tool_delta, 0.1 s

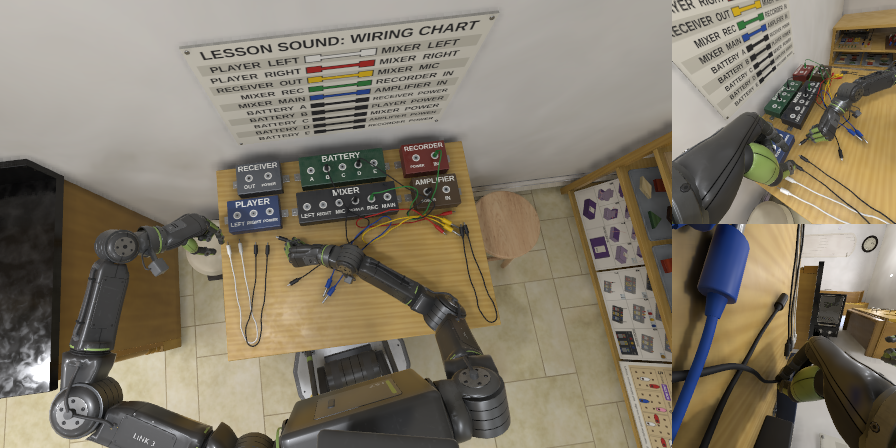R -133 1127 185, -43 62 66, -86 -5 -51, 0, tips 10 41 124, 18 48 124, 7 43 69, -10 42 61, -22 40 56. L -296 893 140, 34 91 -25, -58 -1 -82, 6, tips 15 -32 124, 15 -62 126, 6 -43 74, -10 -40 66, -22 -39 60. Base. Camera 1965, 0 98 21, 100 0 0

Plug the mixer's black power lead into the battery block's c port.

R500500500500500500509t506489500i498517501m500500505r500500501l500500501 L500500500500500500501t500500500i500500500m500500500r500500500l500500499 B500500500
